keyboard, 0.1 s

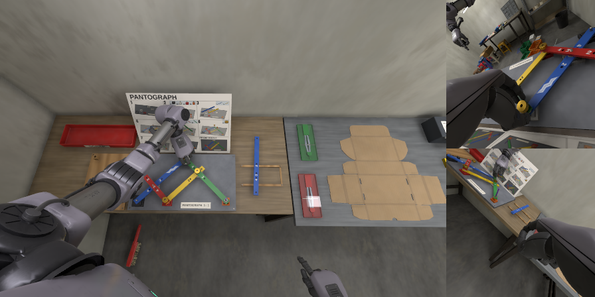R 273 773 -137, 0 100 0, -18 0 98, 0, tips 33 78 95, 26 110 121, 5 40 64, -11 37 59, -27 36 54. L -179 890 322, 1 100 0, -44 0 90, 28, tips 15 -25 124, 22 -68 126, 5 -68 125, -11 -40 66, -27 -38 59. Base. Head 35 68. Camera 939, 0 93 38, 100 0 0

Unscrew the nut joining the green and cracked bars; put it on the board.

L> e11 x1
